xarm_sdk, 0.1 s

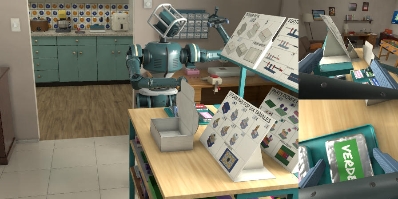R 605 -6 32, 46 -3 -89, -3 -100 2, 110. L 179 349 535, 98 -20 -7, -21 -95 -21, 110. Base. Camera 2384 -622 739, -93 21 -31, 21 98 2
right.set_servo_cartesian([604.8, -6.0, 32.1, 178.8, -27.4, -1.0])
right.set_gripper_position(850)
left.set_servo_cartesian([179.2, 349.0, 534.9, -108.6, -77.3, -83.7])
left.set_gripper_position(850)
base.move(0.0, 0.0, 0.0)

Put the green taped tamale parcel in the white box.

right.set_servo_cartesian([606.7, -6.1, 26.8, 178.9, -27.5, -1.0])
base.move(-0.1, 0.1, 0.0)
